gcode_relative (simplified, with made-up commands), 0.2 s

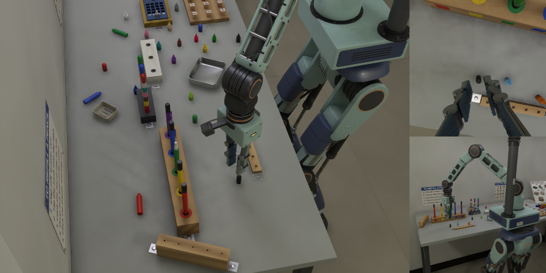R 422 355 874, 0 0 -100, 42 -91 0, 25. Base. Camera 696 1126 1921, -16 -63 -76, -97 24 0

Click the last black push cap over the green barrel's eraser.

G91 G1 X-5.7 Y-0.9 Z-21.5
